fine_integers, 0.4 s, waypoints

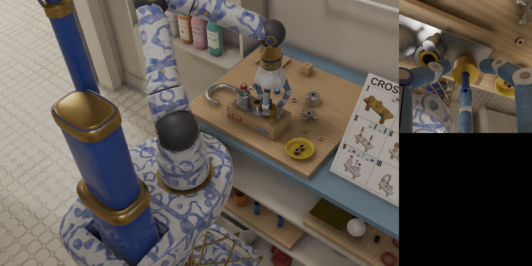R 387 -62 863, 0 1 -100, -19 -98 0, 42, tips 0 -29 146, 25 14 147, -25 14 146. Base. Camera -485 -652 1799, 49 52 -70, 65 -76 -10
38740,-6205,86280,-31232,2927,68,4165,0,-2915,14618,2510,1414,14689,-2460,1442,14648,0,0,0

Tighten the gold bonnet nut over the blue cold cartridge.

38768,-6188,86299,-29432,-10947,-34,4181,0,-2922,14616,2451,1366,14683,-2469,1448,14643,5,-2,-3
